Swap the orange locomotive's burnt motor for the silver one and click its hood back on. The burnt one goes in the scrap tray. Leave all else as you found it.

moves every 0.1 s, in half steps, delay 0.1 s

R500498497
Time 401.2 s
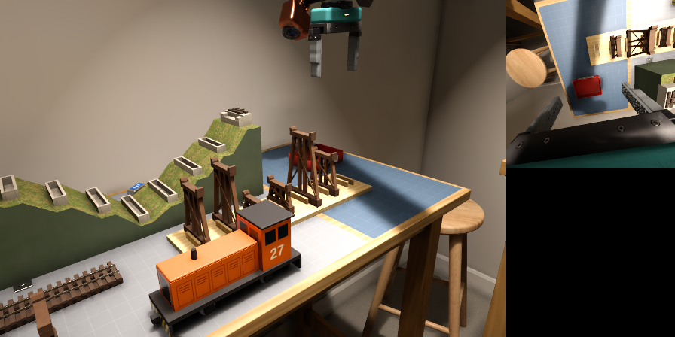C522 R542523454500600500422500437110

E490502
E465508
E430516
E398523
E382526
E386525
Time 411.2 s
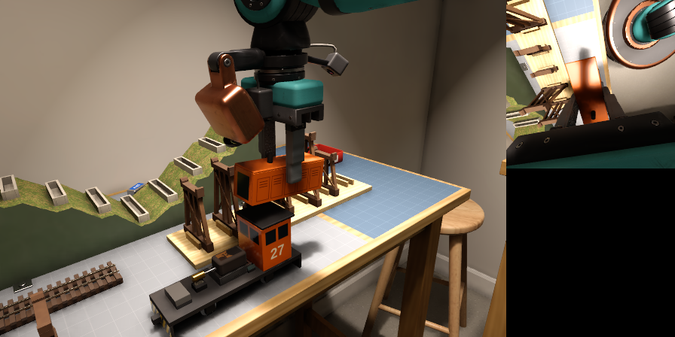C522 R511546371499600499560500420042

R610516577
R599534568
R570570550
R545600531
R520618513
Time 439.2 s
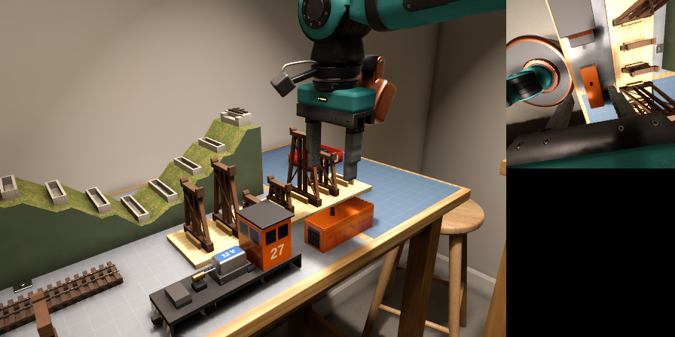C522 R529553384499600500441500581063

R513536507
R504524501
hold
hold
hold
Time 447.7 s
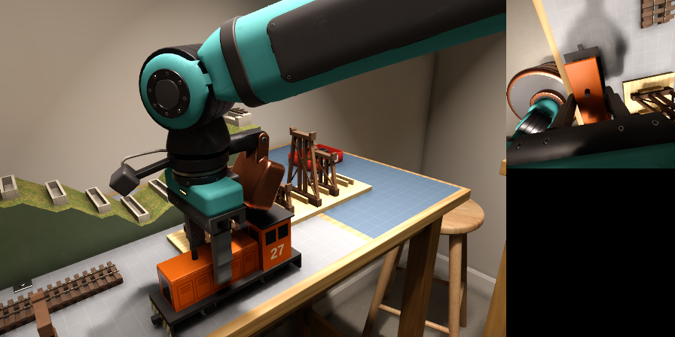C522 R481570350500600500440500580070

R503494500
R503476500
R503450500
R503414500
R501386498
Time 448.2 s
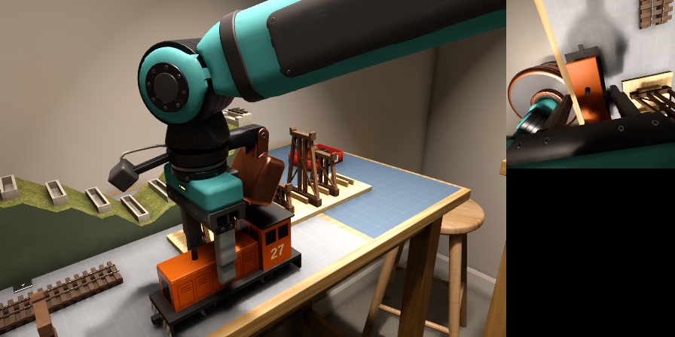C522 R481565350500600500440500580070

R501376498
R501384498
R503408500
R503434500
R503458500
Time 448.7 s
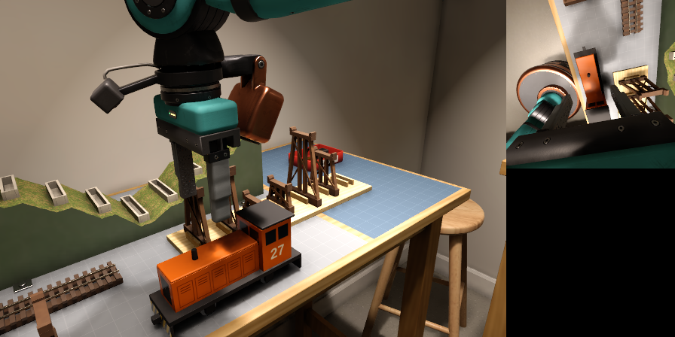C522 R482544350500600500440500580070

R501476498
hold
R501494498
hold
hold
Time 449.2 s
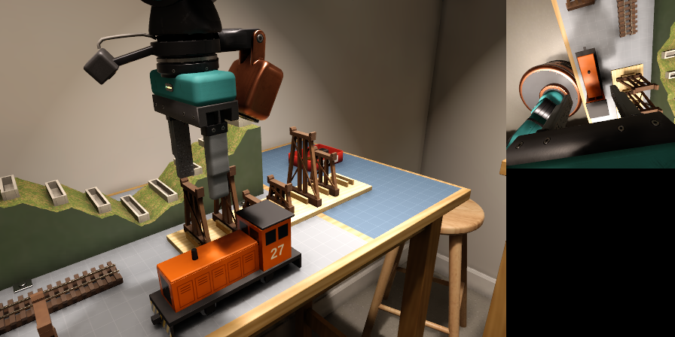C522 R481540350500600500440500580070

hold
hold
hold
hold
hold
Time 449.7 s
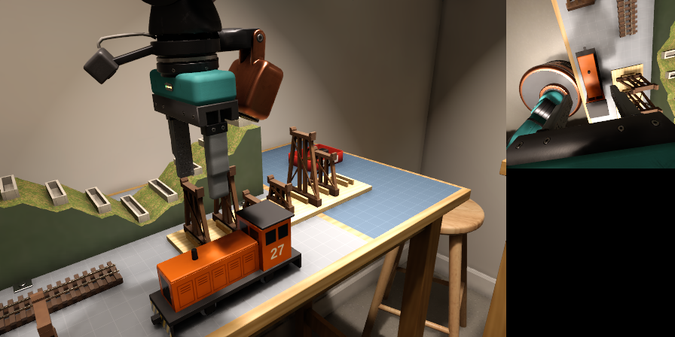C522 R481540350500600500440500580070

hold
hold
hold
hold
hold
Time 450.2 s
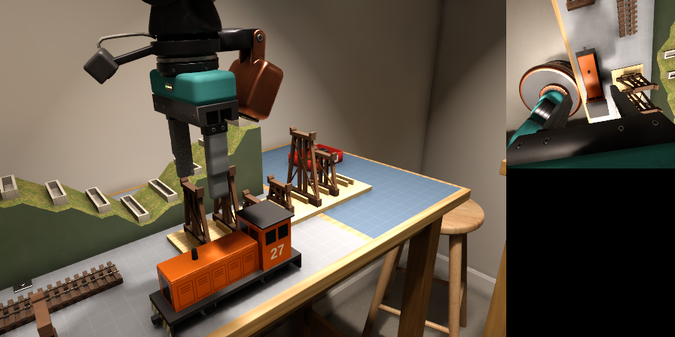C522 R481540350500600500440500580070

done
